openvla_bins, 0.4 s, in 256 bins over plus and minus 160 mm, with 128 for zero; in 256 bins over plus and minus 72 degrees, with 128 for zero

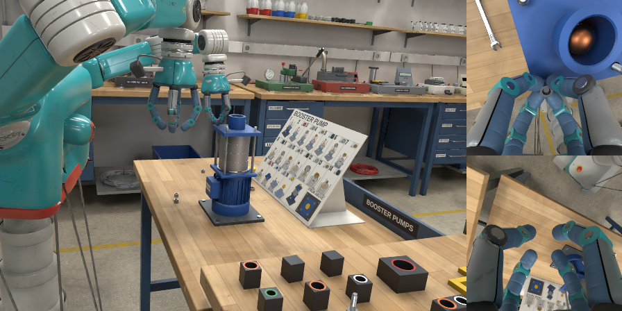R -116 -61 815, -8 96 27, -3 -27 96, 28, tips 0 -21 123, 21 0 123, 0 21 123, -20 0 123. L -45 -102 1188, 5 98 21, 79 9 -61, 7, tips 0 12 123, 10 0 123, 0 -8 121, -11 0 122. Base. Camera 498, 7 -96 -27

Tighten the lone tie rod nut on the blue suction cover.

128 128 128 128 128 128 57 128 128 128 128 128 128 128 128 128 128 128 128 128 128 128 133 217 147 0 128 128 128 127 129 127 129 128 129 127 129 128 128 128 128
